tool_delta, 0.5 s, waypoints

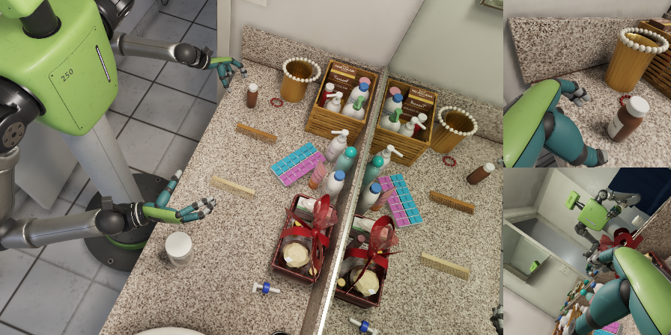R -80 859 398, 65 -14 74, 74 -11 -67, 96, tips 15 -12 123, 21 106 124, 4 106 125, -13 107 122, -28 104 102. L 28 1091 950, 58 69 -43, -59 0 -81, 78, tips 15 0 124, 24 -94 125, 6 -93 125, -10 -40 66, -21 -39 60. Camera 1166, 7 88 47, 100 -8 0

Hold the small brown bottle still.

R500500500 L500502513500499500493t500496500i500505500m500503500r500500500l501500500
